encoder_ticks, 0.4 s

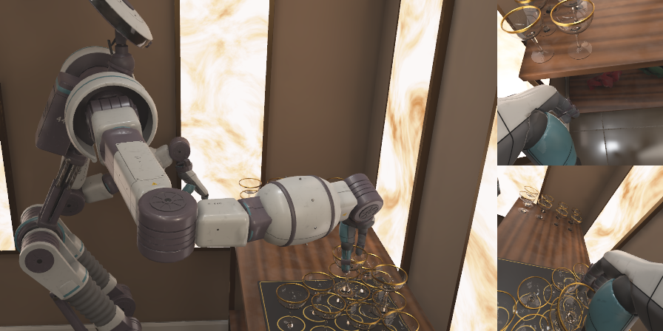R joints 30 82 -7 97 109 -63 -48, 608 -558 975, 0 0 -100, 65 76 0, 74, tips 22 10 153, 30 106 155, 5 104 154. L joints 5 14 4 136 24 -104 23, 365 209 747, -42 -26 -87, -89 -8 46, 119, tips 21 14 152, 30 -130 154, 6 -130 154. Torso joints 467. Base. Camera -86 -1654 1732, 32 87 -38, 94 -33 4
2393,2981,1967,3150,3284,1329,1501,74,22,10,153,30,106,155,5,104,154,2107,2209,2089,3601,2322,867,2314,119,21,14,152,30,-130,154,6,-130,154,467,0,0,2048

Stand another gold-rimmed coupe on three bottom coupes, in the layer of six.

2412,2951,1948,3130,3259,1322,1488,60,22,22,153,30,97,155,6,101,155,2106,2210,2090,3601,2323,868,2314,119,21,13,152,30,-130,154,6,-130,154,467,0,0,2048
